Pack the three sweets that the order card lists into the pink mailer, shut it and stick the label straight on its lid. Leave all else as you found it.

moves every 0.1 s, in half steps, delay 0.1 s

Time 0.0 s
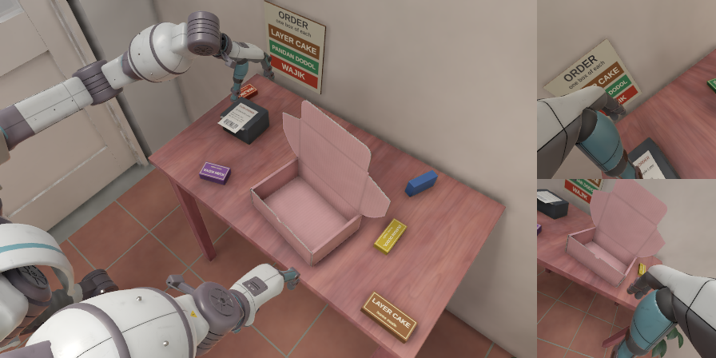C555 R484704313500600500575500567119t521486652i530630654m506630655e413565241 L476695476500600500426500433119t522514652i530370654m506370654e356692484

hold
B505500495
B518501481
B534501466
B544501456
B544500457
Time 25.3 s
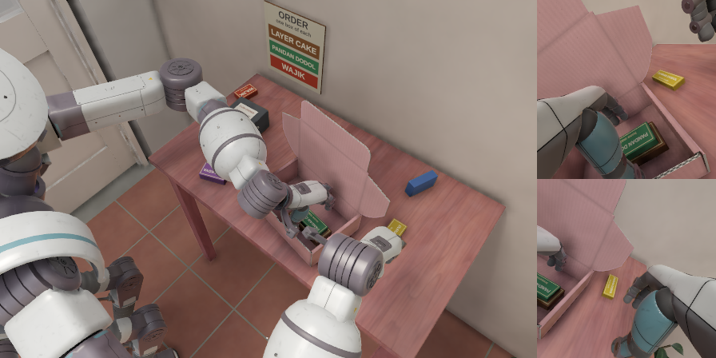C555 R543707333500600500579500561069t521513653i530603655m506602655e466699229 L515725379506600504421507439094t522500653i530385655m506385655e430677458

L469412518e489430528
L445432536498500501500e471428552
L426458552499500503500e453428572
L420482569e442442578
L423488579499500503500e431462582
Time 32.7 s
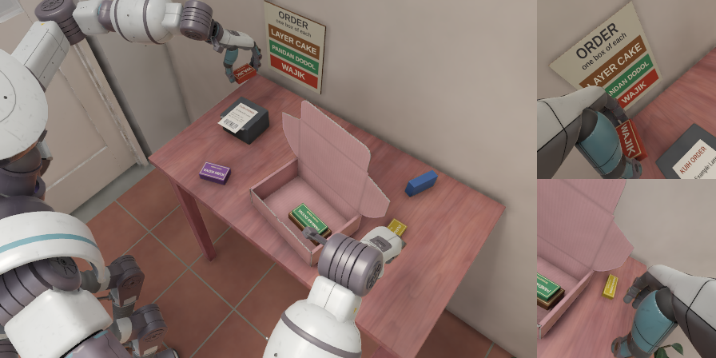C555 R543707333500600500579500561069t521513653i530603655m506602655e466699229 L468705505500600500421500439068t522488653i530400654m506399654e334660517

hold
B499498500
B496493501
B494488502
B491483503
B489479504
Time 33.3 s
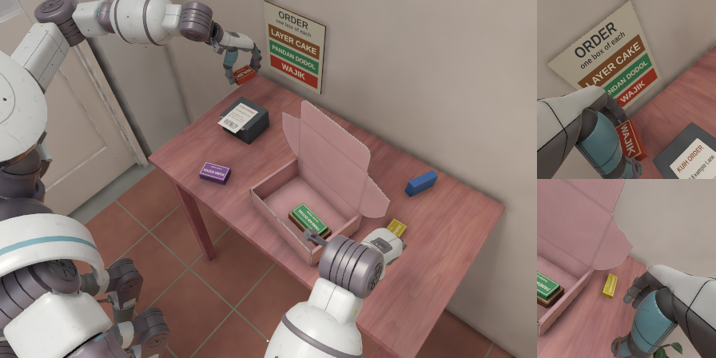C555 R543707331500600499579500562069t521513653i530603655m506602655e467699227 L467706503500600500421500439068t522488653i530400654m506399654e334660514

L499498498501498502500 B487475504
B485472505
B484469505
B483466506
B482464506
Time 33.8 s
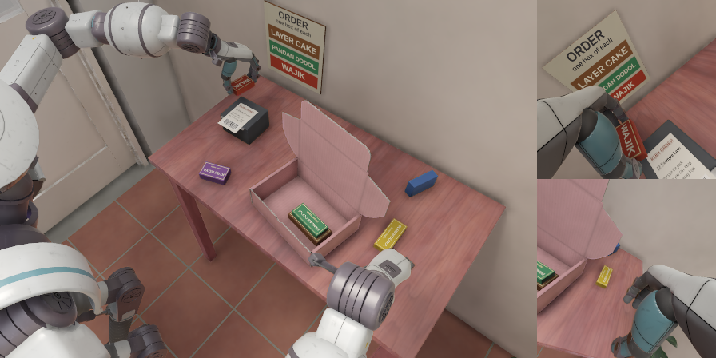C555 R545707319500600500578500563069t521513653i530603655m506602655e471699213 L466705490499600500423499437068t522488653i530400654m506399654e333659499

B481463506
B480462506
B480462506
B481463506
B482465506
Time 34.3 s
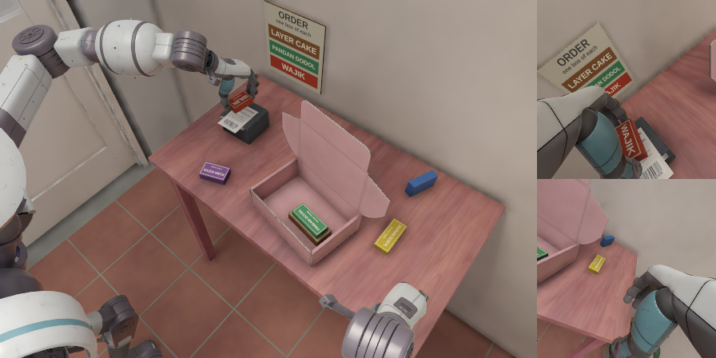C555 R548707301500600500576500565069t521513653i530603655m506602655e476699194 L465705470499600500424500435068t522488653i530400654m506399654e332659476

B483467506
B484469505
B485472505
L500500500 B487476504
B490480503
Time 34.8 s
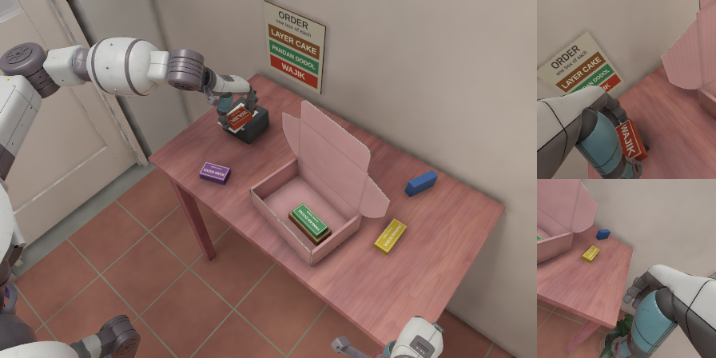C555 R552707285500600500575500566069t521513653i530603655m506602655e481699177 L465705453499600500425500433068t522488653i530400654m506399654e332659456

B492484503
B494489502
B496494501
hold
hold
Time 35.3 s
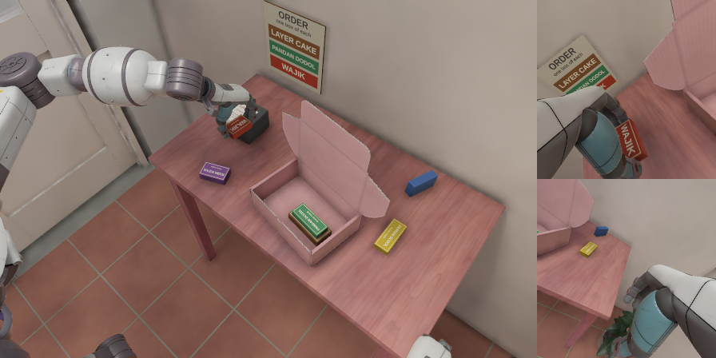C555 R553707279500600500574500567069t521513653i530603655m506602655e484699170 L465705445499600500426500433068t522488653i530400654m506399654e332660447

hold
hold
hold
hold
hold
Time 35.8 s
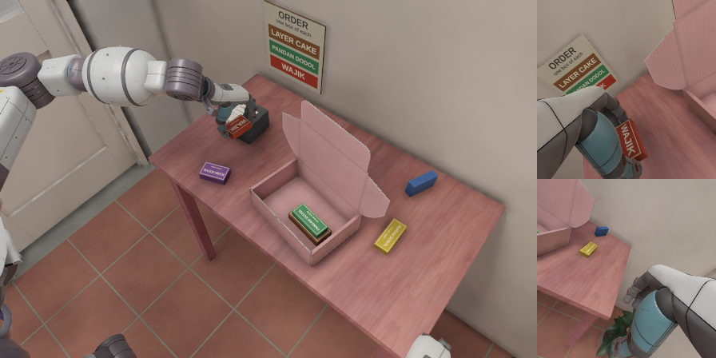C555 R553707279500600500574500567069t521513653i530603655m506602655e484699170 L465705445499600500426500433068t522488653i530400654m506399654e332659448

hold
R497492520512508508500 L513502473
R494484539525516516500 L527506442500502500500
R493482554534524521500 L540510420500504500500
R490480564539528524500 L545510410500504500500e563498497
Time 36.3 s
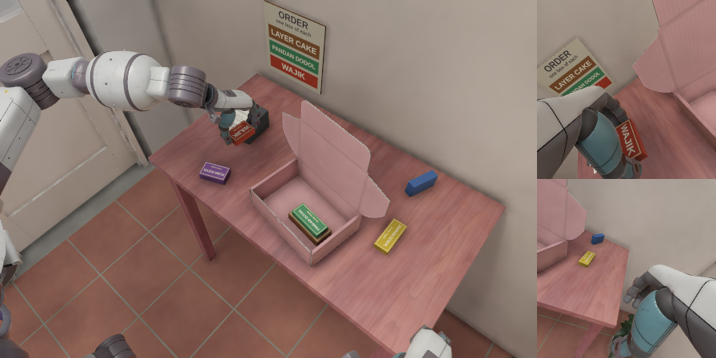C555 R551704287491598516581498558069t521513653i530603655m506602655e485705175 L470706435500600500425500434068t522488653i530400654m506399654e338661447

R487478567540528525500 L548510407500504500500e569496495
R485476568542528525500 L550510408500504500500e576500492
R485476568542528525500 L554510411500506500500e581504488
R485480568542528525500 L560510415e582504486
R487480567542528525500 L572504425499504498500e592500478
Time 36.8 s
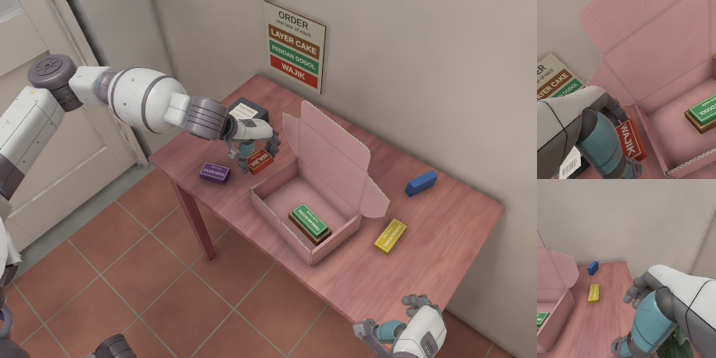C555 R548697305480584551593500536069t521513653i530603655m506602655e486718185 L482709413499600500423500437068t522488653i530400654m506399654e354661446

R485482568542528525500 L578510436499504498500e589504476
R483482568542528525500 L564530454500504500500e572514477
R482482571542528525500 L544554470e546526485
R480480572542530525500 L523568487e521534492
R479486572542530525500 L505584496e505546496
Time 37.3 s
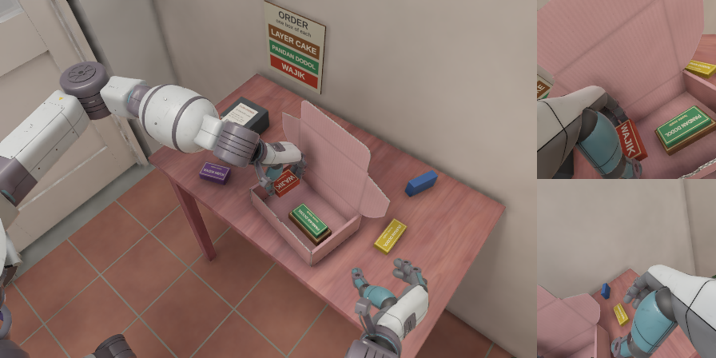C555 R544691325482553583598513513069t521513653i530603655m506602655e481736203 L498717399499600500421499439068t522488653i530400654m506399654e375663440

R480480572542528525500 L499578503e492538501
R480484572542528525500 L496572501
R479484574542528525500 L498552501
R481482574540528525500 L500532500
R481484563534524521500 L498516501
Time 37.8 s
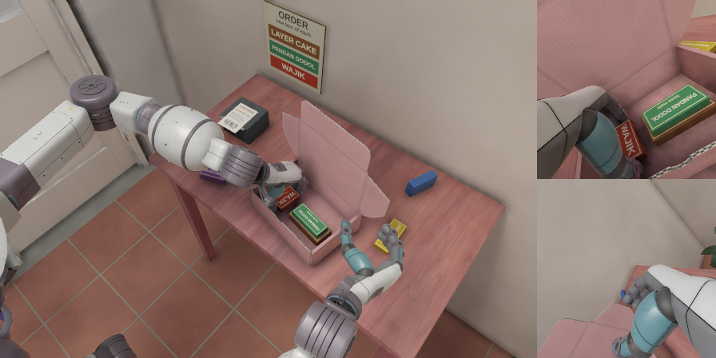C555 R539684345499514599594535496069t521513653i530603655m506602655e471755231 L499735399500600500421500439068t522488653i530400654m506399654e376673439

R484488547525518516500
R492494524514510508500
R498498507505504502500
hold
hold
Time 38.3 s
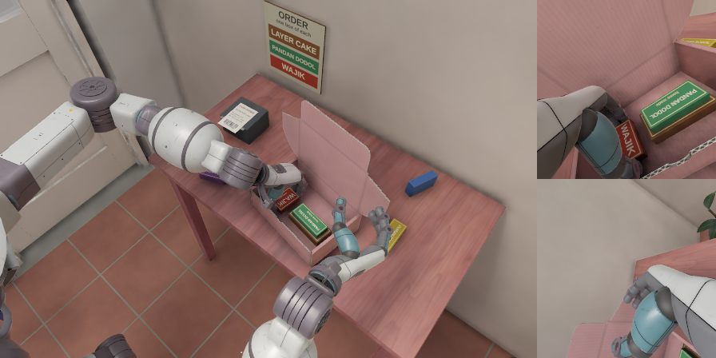C555 R537681354510499600589545492069t521513653i530603655m506602655e461762250 L498737399500600500421500439068t522488653i530400654m506399654e376674439

Lt500491500i499506500m500503500
Lt500497500i500502500m500501500
Lt500501500i500499500m500499500
hold
Li500499500m500499500
Lt500501500i500499500m500499500
Lt500503500i500497500m500497500
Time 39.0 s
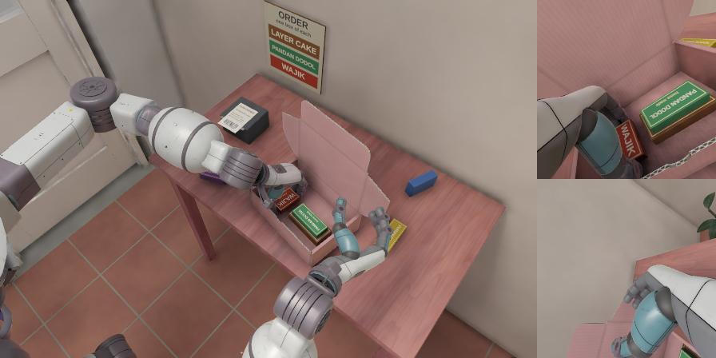C555 R537682354510499600589544492069t521513653i530603655m506602655e461762250 L498737400500600500421500439072t522490653i530398655m506398654e376674439

Lt500506500i500492500m500493500
Lt500505500i500493500
Lt500501500i500496500
hold
hold
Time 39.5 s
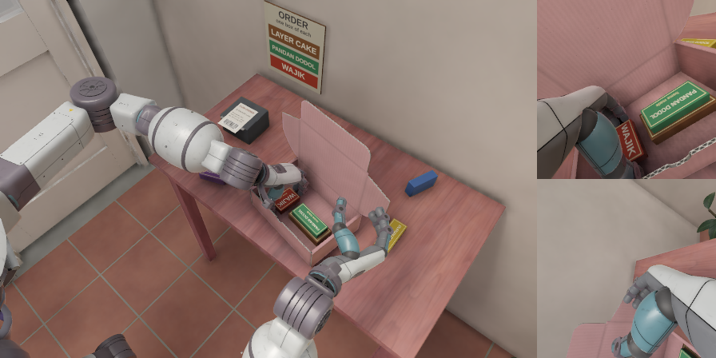C555 R537682354509499600589544492069t521513653i530603655m506602655e461762250 L498737400500600500421500439083t521495653i530390655m506391654e376674439

L500496500
L500470500
L500440500e498466505
L500414500e500452504
L497404497497498499500e497456503
L481410496489492489500e470470511
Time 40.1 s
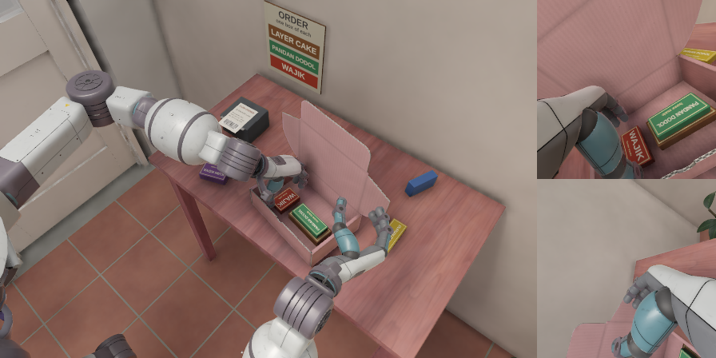C555 R537682354509499600589544492069t521513653i530603655m506602655e461762250 L498725400500600500421500439083t522494653i530390655m506391654e375668439

L467428498479484478500e440490521
L461450504472478472500
L466464513468474467500
L476472522467474465500
L485472527466474466500
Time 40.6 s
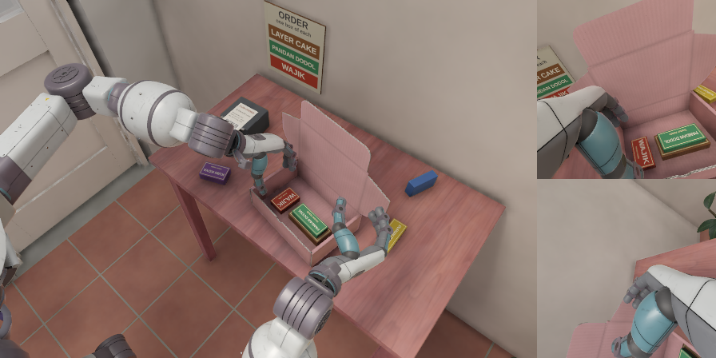C555 R537681354509499600589544492069t521513653i530603655m506602655e461762250 L492707399522596483432502427083t522494653i530390655m506391654e360668444

L488472530466474466500e428528508
L486474531467472465500e429528506
L485474529467472465500e434532502
L487476527467474465500e440534500
L488476526467474465500e445536497
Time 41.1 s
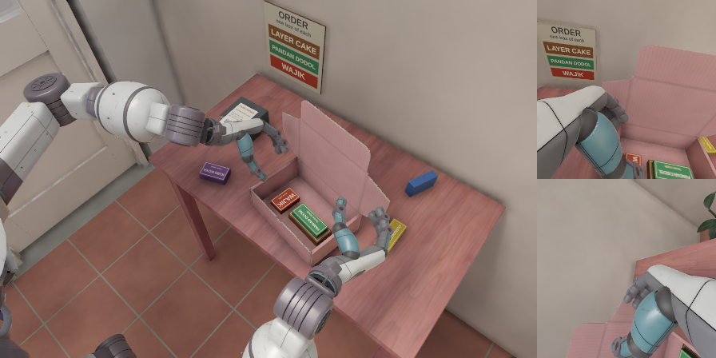C555 R537681354509499600589544492069t521513653i530603655m506602655e461762250 L489698406556575466453496412083t522494653i530390655m506391654e341676446

L488478526467472465500e451538495
L488476526467472463500e457536493
L488476524467474463500
L489476521467474465500
L492478523467472465500
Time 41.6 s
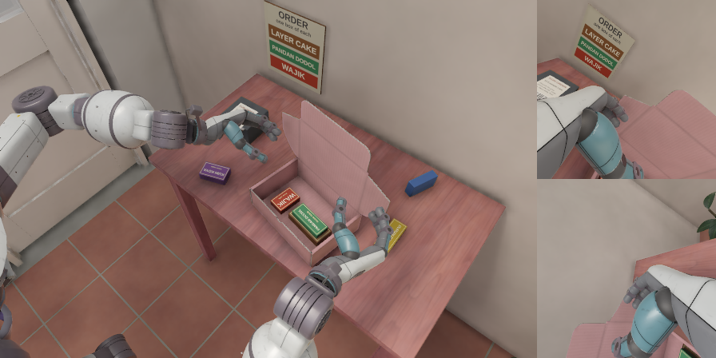C555 R537682354509499600589544492069t521513653i530603655m506602655e461762250 L487690413584541465471480406083t522494653i530390655m506391654e329685445

L493478522467472465500e492572479
L493478520467474465500e501594470
L494482517471478470500e509596467
L497488514479482478500e514582469
L498492507489490487500e513550478
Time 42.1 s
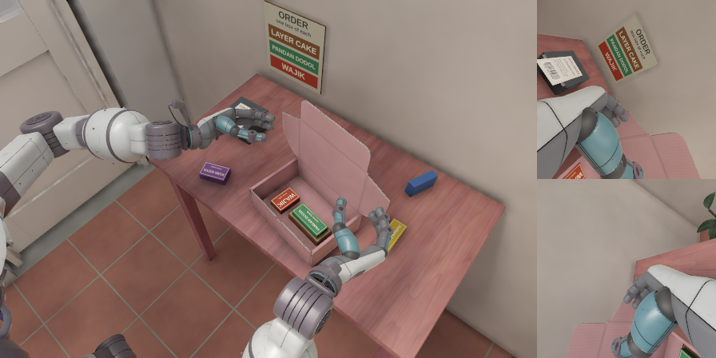C555 R537682354509499600589544492069t521513653i530603655m506602655e461762250 L485682420598505480484459410083t521494653i530390655m506391654e327705439

hold
L500500500
hold
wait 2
L502500499
L502500499
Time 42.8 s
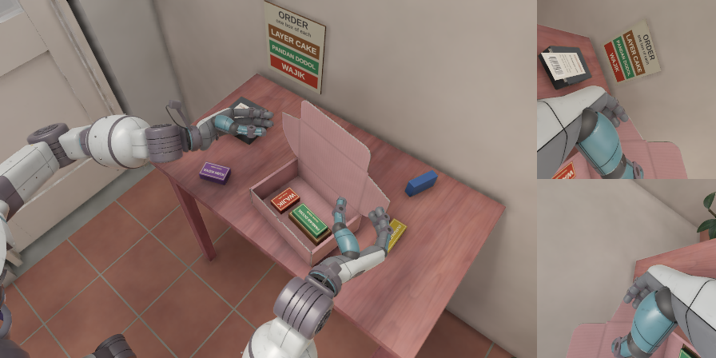C555 R537682354509499600589544492069t521513653i530603655m506602655e461762250 L485681421599499484485455412083t521494653i530390655m506391654e328711436

hold
hold
Lt506497501i500496500m500499500
Lt536478500i501481497m500486501
Lt564447485i504453483m500461498
Lt563420462i506449476m500436483
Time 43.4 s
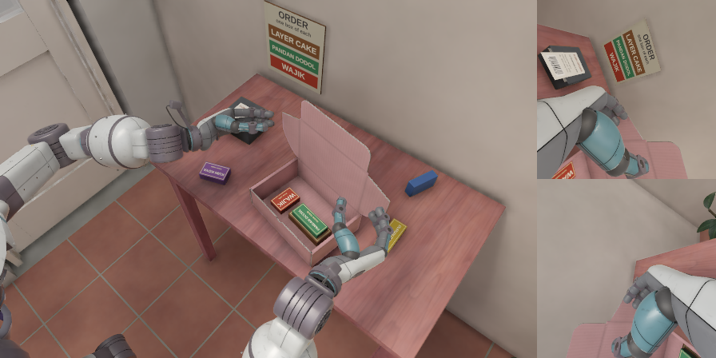C555 R537682354509499600589544492069t521513653i530603655m506602655e461762250 L485681421599499484485455412083t545483655i530378653m506382655e328711436

Lt526409445i506461475m501444478
Lt489427451i504481484m501467480
Lt478459472i502490491m501487489
Lt489485489i501492492m500491490
Lt492494497
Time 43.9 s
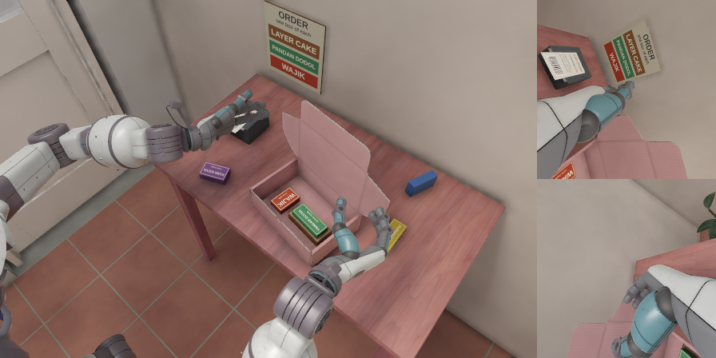C555 R537682354509499600589544492069t521513653i530603655m506602655e461762250 L485681421599499484485455412034t579376593i537326624m506316632e328711436

Rt506503501i500504500m500501500 Lt494497500
Rt536520499i501523497m500515502 Lt494498500
Rt562549484i503546487m500545498
Rt561575462i506557475m500569483
Rt526586446i505545474m500561476
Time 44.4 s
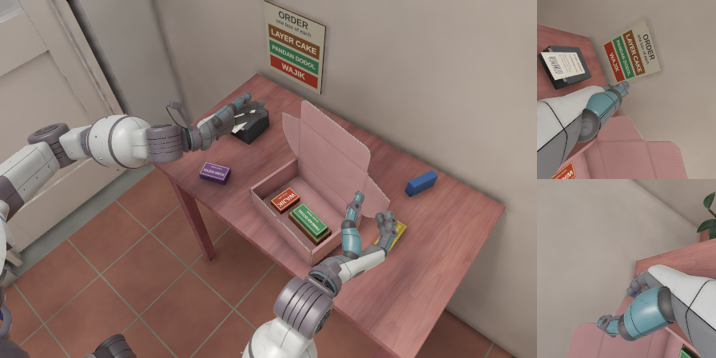C555 R537682354509499600589544492071t572544647i532637648m506634656e461762250 L485681421599499484485455412035t572372592i538323619m506311625e328711436

Rt491569453m501536479
Rt480539473i502511490m501514489
Rt485515491i501508492m500509491
Rt491505498
R508500514t497502500 L515500505e519518493
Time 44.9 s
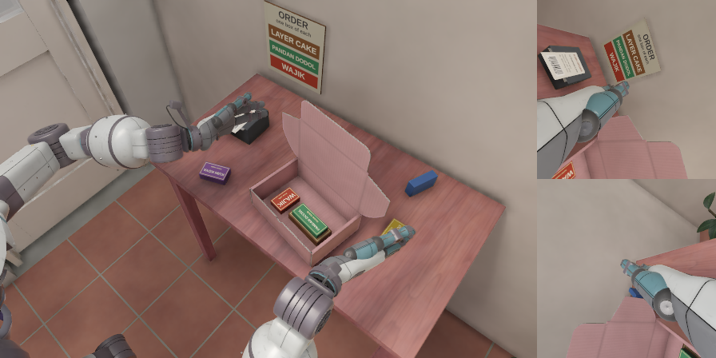C555 R537682354510499600589544492035t577626592i537676621m506687629e461762250 L485681421599499484485455412035t572372591i538323619m506311625e328711436

R523500538t497501500m500502498 L541500512e550544479
R537502558 L565502520e575562467
R544502569t496502500 L578504526e589566457
R545502573t494502500i500501498 L581502527e595564451
R545500573t499501500i501500500 L581500527e595552453
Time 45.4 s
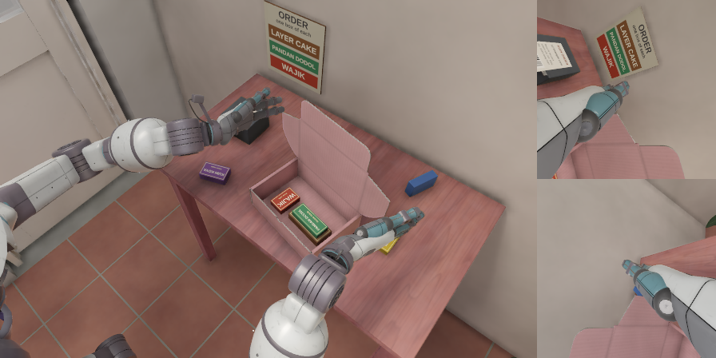C555 R545682367509499600589544492035t573628592i537678620m506690625e465759258 L500681425599499483485455412035t572372591i538323619m506311625e342722430

R539500569 L577500522
R529500559t502499500i500499501e520476535 L566500515
R509498541e518482513 L543498501
R489498515e511492489 L511500485
R475498497e505502479 L491498476
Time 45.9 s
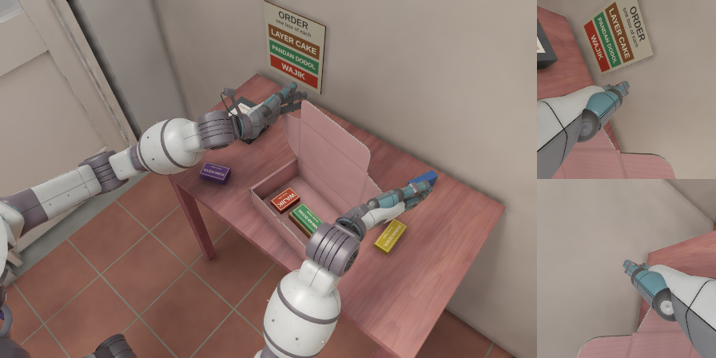C555 R552682382509499600589544492035t573628592i538677620m506690625e470753268 L516681428599499484485455412035t572372591i538323619m506311625e361728423

R473496491e498506484 L484496476
R474500493501500502500 L487500477499498498500
R474498493503500503500 L487498477497498497500m500500501
R471496492507502506500 L487494473493496494500e507526478
R467492493511504506500m500499501e478516504 L487490466490496491500e518546457
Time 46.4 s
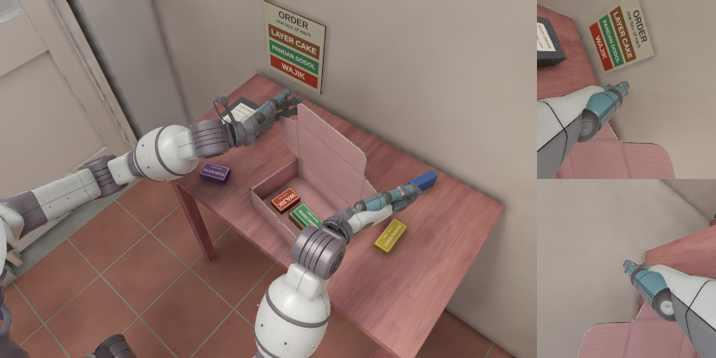C555 R546681379510498599589546492036t573628592i538677620m507690625e469754265 L512681423599498486486454412036t572372591i538323619m506309624e360731421

R461490498514506508500e486510492 L491490459488496490500e531562437
R458490503515506511500e486510497 L494490457487494488500m499502502e542566424
R460490507515506511500m499498502e481510507 L499490458487494488500e547564416
R458492514515504511500e486508508 L503492458485494489500e553562409
R463494521512502510500e490506508 L508492460488494490500e548548419
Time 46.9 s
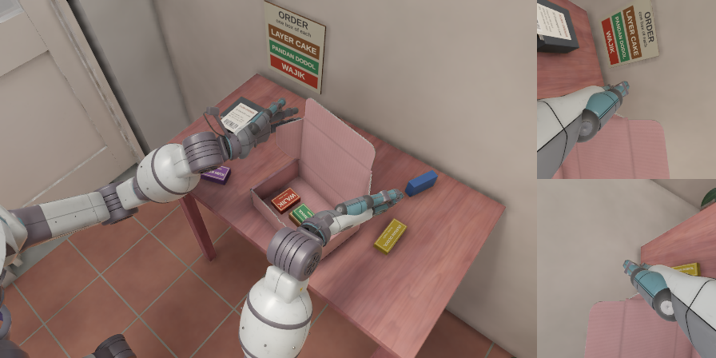C555 R536678379516488598584553492035t573628592i538677620m507689626e465757264 L509678413599488490485447417035t572372591i538323619m506311626e367745406

R468496523510500509500e496502506 L514496463490498491500
R471498526508498505500m499500501e507496497 L518496468493502492500
R474498527508496505500e509496495 L518498469493502494500
R482498520m499500500e503498501 L515500477494502496500
Rm499500499 L508500488
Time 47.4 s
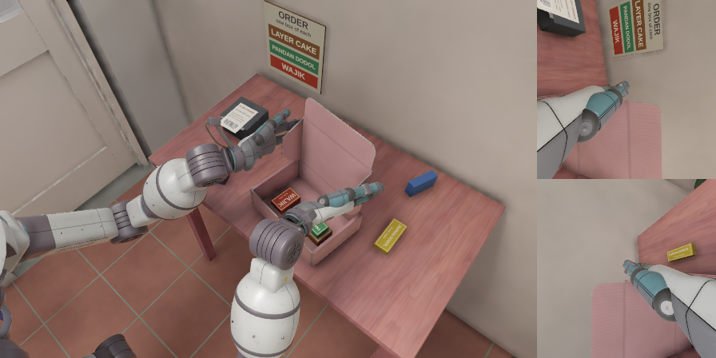C555 R528677384517482597581559497036t573628592i538677620m507690625e465757265 L512676404598482492483442420036t572372591i538323619m508309624e376752393

R496500506503498501500m497499501
Rm497498503 Lm496504504
Rm496497504 Lm496505505
Rm496496505 Lm495505505
R497504503 L502504495
R493510503m495496505 L501510491m494503504
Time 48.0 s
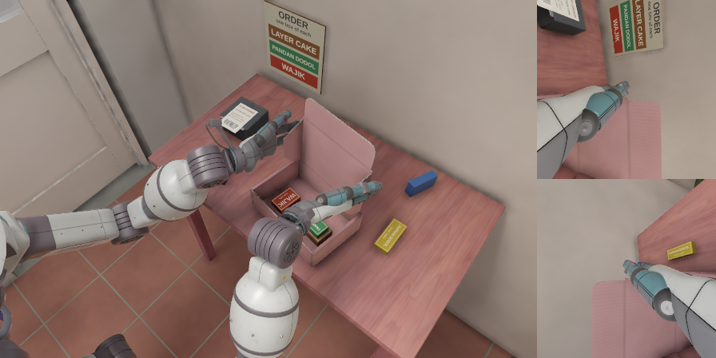C555 R527677385517482597581558497036t573628592i538677620m508692623e465757265 L513676404598482492483442420036t572372591i538323619m509309623e376752392

R489514500 L497514486
R483516496 L492516484493502498500m493503504
R479516491502496506500m492497503 L487518482m491505506
R475518486m491497503 L481516477491504499500m490505506
R472518483503496507500e483514479 L477518474m490506507
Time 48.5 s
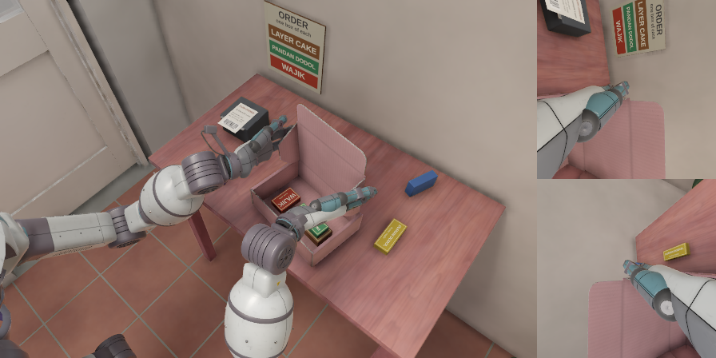C555 R524679382516483597582558496036t573628592i538677620m510690625e463759263 L509679401598483492483442420036t572372591i538323619m510309624e374754390

R471518481504494509500m491495504 L475520473491504499500m489506506e482528469
R473520480504492509500m490495505 L475522475490508497500m488505506e482534458
R474522478505490509500 L476522477488512496500m488505505e474534461
R474524478507488506500m489495505 L475524480489512494500m487505506
R475526480510488505500m489495505 L475526480492512490500m487506506
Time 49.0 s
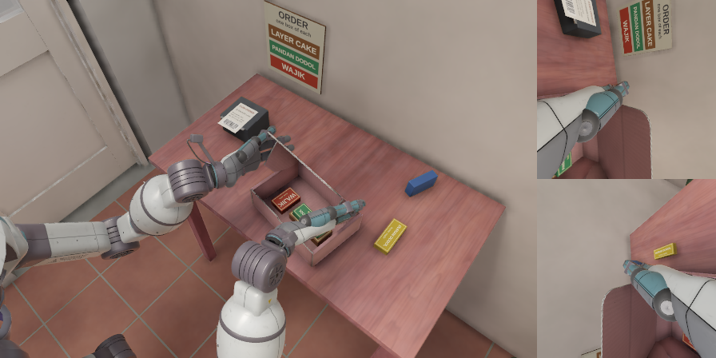C555 R517683375513482598581559500035t573628592i538677620m509690625e460763255 L501683396598483488480441422035t572372591i538323619m509310625e368760384

R476528481512488504500m489495505 L477530479494512490500m487506506
R476530481511488502500m488495505 L479530480495512487500
R479532484513488501500 L482532481495512487500
R482534486513490501500e465516447 L483534483495512487500m488507507e439518487
R483534489511492502500m489494506e468512455 L487534483495512487500m488508508
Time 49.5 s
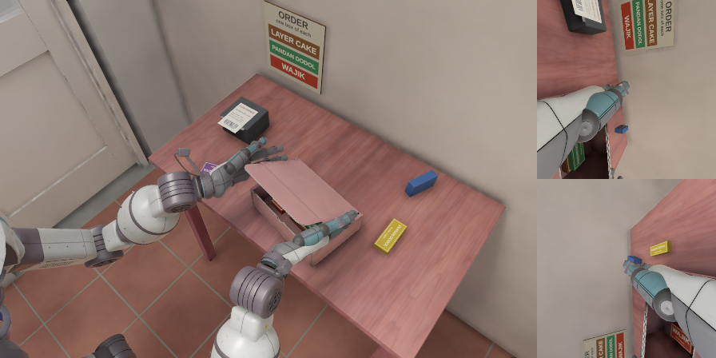C555 R511690369505476597583555510035t573628592i538677620m507690625e452767241 L493689392595477481471445422036t572372591i538323619m507309624e354766381

R485532495511492500500m489494506e467512463 L492532486496510489500
R496516491e480506471 L492516497
R511490479e512492474 L486490514493506494500m490509508
R529466470503490503500e553470458 L475470529497506499500m493507507
R541458467497484497500m495499501e592440433 L464464541507506506500m496503502
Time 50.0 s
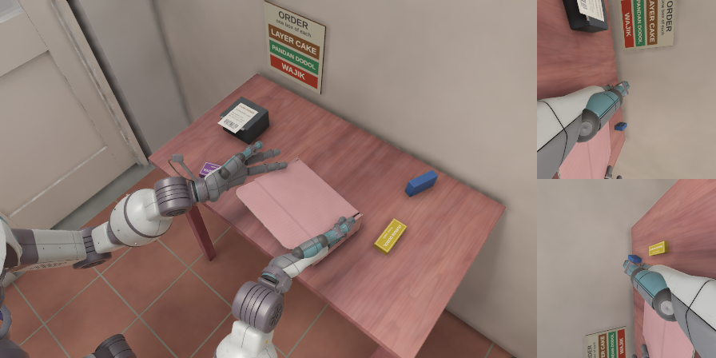C555 R511692364501472596583553515033t573628592i538677620m497684630e448769232 L489691392593472478465447422032t572372591i538323619m496317632e344768380

R545458472491476493500m507504497e615414413 L461468543518508513500m499501501
R544464481486470491500m510505496 L465478537525510516500m509494495
R544472487485468489500m510504496 L470486533529508519500m510492493
R543474490484468487500 L471488530529508521500m509494494
R543474490484468485500 L472488528529510521500m504498497e449418586
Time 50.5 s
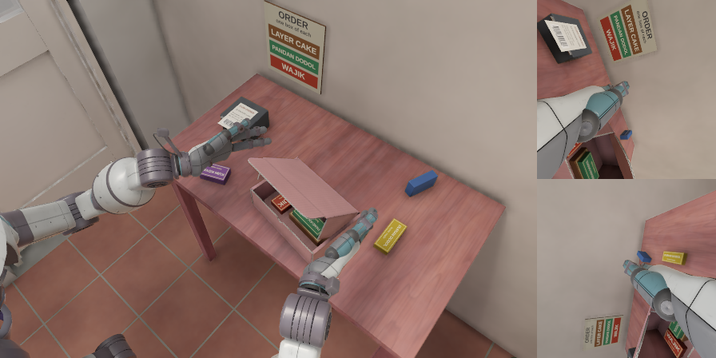C555 R521683359476482595581550530035t573628592i538677620m505689627e475746212 L480686402594490468467459415034t572372591i538323619m503312628e332753403

R543474490482468486500 L472488528529510521500e449414580
R543474490482468487500e559416492 L471488530531508520500m501499499e452416570
R544474492484468487500 L472488528531508520500e455418562
R538476494484470487500 L474490527529508521500e459418554
R530480495487476488500 L474488527529508521500
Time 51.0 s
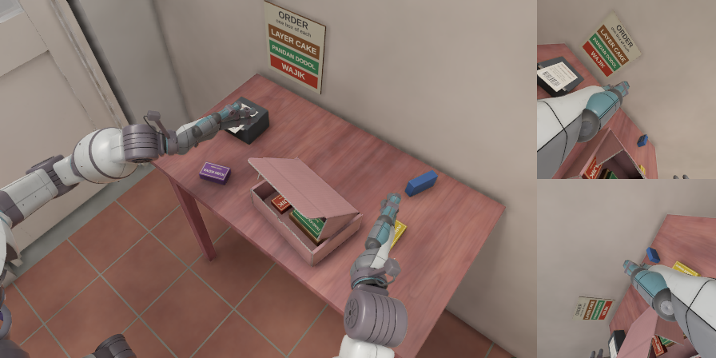C555 R531677356448500585575546547035t573628592i538677620m506689626e493722206 L472684409591518462466477409035t572372591i538323619m506310625e320732423

R518488497493484492500 L475490525527508520500
R508496499 L479492519521506516500
R502498499 L487494511514504509500
hold
L499498503
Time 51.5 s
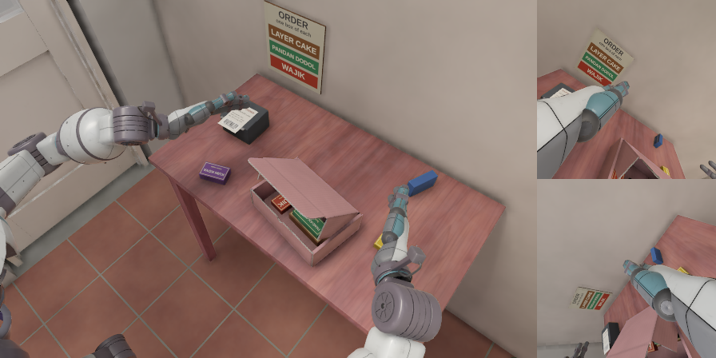C555 R534675355439506579573545552035t573628592i538677620m506689626e498717210 L467682414585537463463491407035t572372591i538323619m506310625e313716432

hold
L500500500
Lt504502502i499502503m500501501
Lt523522514i497512513m500508508
Lt526557536i495527524m500526520
Lt500591554i494537527m500539522
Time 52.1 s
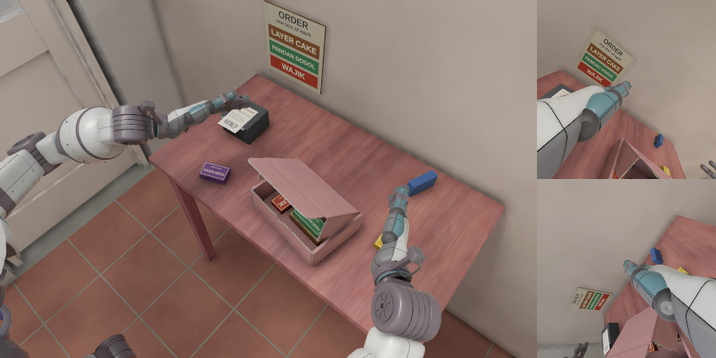C555 R534675355440506580573545552035t573628592i538677620m506689626e498717210 L467682414585537462463490407037t579377595i537326624m506312628e312716432

Lt448608549i495535521m500545519
Lt431587526m500531510
Lt446547507m500519504
Lt477524496
Lt490510497
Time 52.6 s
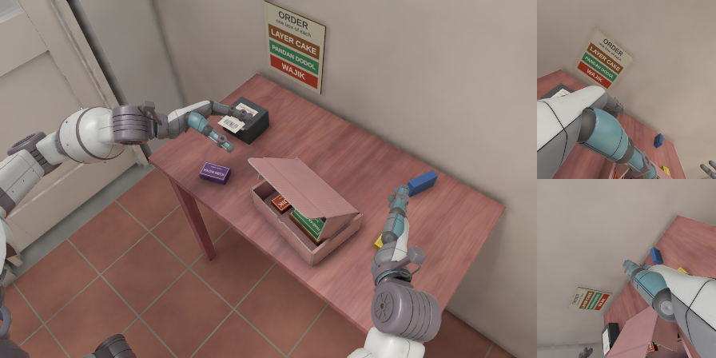C555 R534675355440506580573545552035t573628592i538677620m506689626e498717210 L467682414585537462463490407116t534504655i530369653m506366654e312716432

R497504508497494497500 L507496495505504502500t493506498
R492512518493486494500 L517486489514508508500
R487522528488478492500 L528476483521510511500
R486528535485472489500 L534472478527512515500
R483528541484468487500 L538470475530514516500
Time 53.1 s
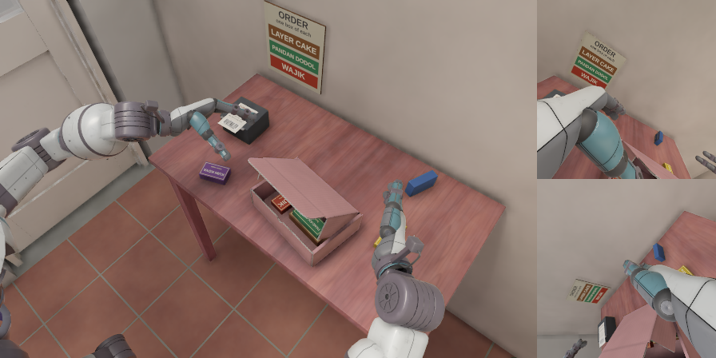C555 R532678359433512573569545556035t573628592i538677620m506689626e500716216 L470680412581544462459497409119t522514652i530370653m506370654e318713434

R482528541484468487500 L538468475530514516500
R480528542484468487500 L538468475530514516500e572456521
R479528540484468487500 L539470474530516516500e571454518
R479528540484468487500 L541472473532516516500e573456513
R480528542484470485500 L542474475532514516500e575456510
